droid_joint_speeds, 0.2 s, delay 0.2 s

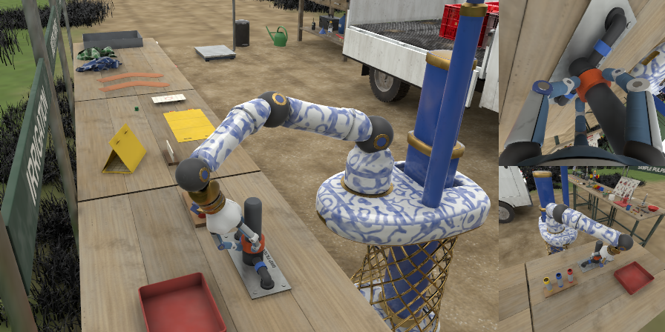R joints 6 67 59 61 -38 100 -143, 516 180 64, -46 -6 -88, -88 -10 47, 44, tips 0 -11 145, 34 24 148, -33 15 145. Torso joints 465. Base. Camera 766 1031 743, -27 -85 -46, -95 30 0

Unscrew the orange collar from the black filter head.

[0.00, 0.00, 0.00, -0.01, 0.00, 0.00, 0.00, 0.71, 0.000, -0.055, 0.010, 0.095, -0.012, 0.010, -0.067, 0.016, 0.009, 0.000, -0.001, 0.001, 0.00]
